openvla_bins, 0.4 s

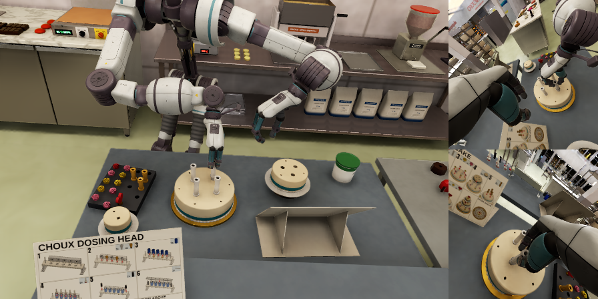R -36 46 1316, -8 79 61, -1 61 -79, 13, tips 22 40 153, 30 72 154, 5 76 154. L 146 -53 1149, -8 79 61, 91 -20 37, 28, tips 21 -34 153, 30 -82 155, 6 -82 155. Base. Camera 1021, 8 -79 -61

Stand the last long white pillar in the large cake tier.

128 126 127 128 128 128 38 128 124 128 128 131 128 128 131 129 128 128 128 128 128 128 60 128 128 128 128 128 128 128 128 128 128 128 128
